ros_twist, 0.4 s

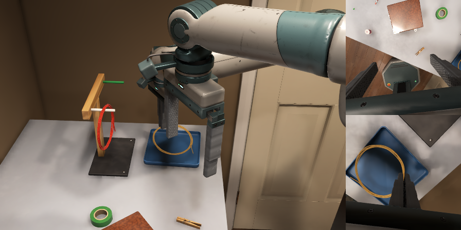R 394 -578 85, 0 0 -100, 1 -100 0, 2. L 591 -119 374, 0 0 -100, 0 -100 0, 128. Camera 917 354 840, -43 -71 -56, -86 51 1

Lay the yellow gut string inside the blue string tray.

right_twist: {linear: {x: -0.005, y: -0.009, z: -0.006}, angular: {x: 0.01, y: 0.00, z: -0.01}}
right_gripper: {position: 0.000}
left_twist: {linear: {x: 0.000, y: 0.000, z: 0.000}, angular: {x: 0.00, y: 0.00, z: 0.00}}
left_gripper: {position: 0.128}
